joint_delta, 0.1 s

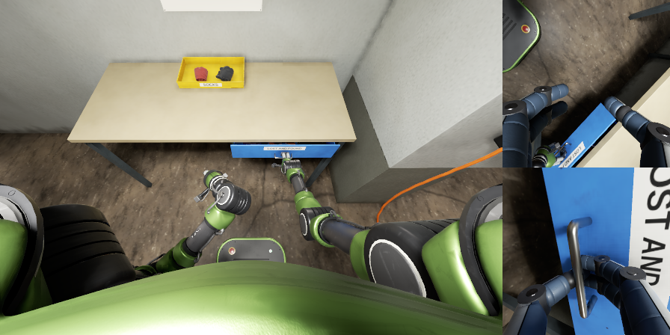R joints -3 13 52 -2 -42 5, 657 -197 697, 89 0 -46, 46 0 89, 0, tips 0 -4 142, 12 -1 143, -12 -1 142. L joints -47 -18 138 -62 -102 -117, 349 140 983, 26 22 -94, 72 60 34, 43, tips 0 31 145, 12 -29 147, -12 -30 147. Torso joints 658. Base. Head 0 63. Camera 93 -1 1644, 45 0 -89, 0 -100 0

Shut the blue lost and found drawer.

R499518476500509501500t500516491i500490495m500492496 L502501499501501499501t500501500i500500500m500499500 B500500500 E500500
